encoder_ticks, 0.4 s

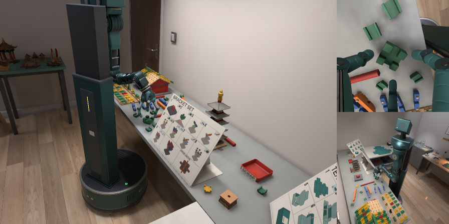R joints 102 -11 120 13 -71 161, 43 -295 69, 0 0 -100, -13 99 0, 84, tips 0 -50 152, 43 25 152, -43 25 152. Torso joints 704. Base. Camera -997 -1025 729, 78 43 -45, 51 -86 5
3203,1926,3413,2191,1237,3883,84,0,-50,152,43,25,152,-43,25,152,704,0,0,2048

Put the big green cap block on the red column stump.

3200,1919,3355,2195,1301,3871,84,0,-51,152,44,25,152,-44,25,152,704,0,0,2048
